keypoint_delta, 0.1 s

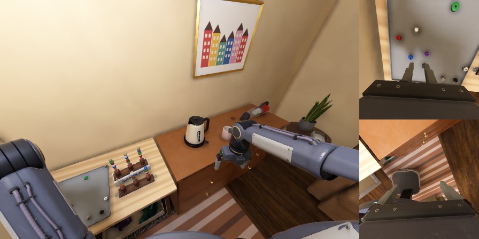R 232 505 318, 0 100 0, 100 0 5, 110. L -596 677 208, 1 100 0, 87 -1 49, 28. Base. Camera 1568, 0 60 80, 100 0 0

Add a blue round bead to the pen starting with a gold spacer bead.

R499500500501500500501500500 L477530487499500498498499501 B500500500
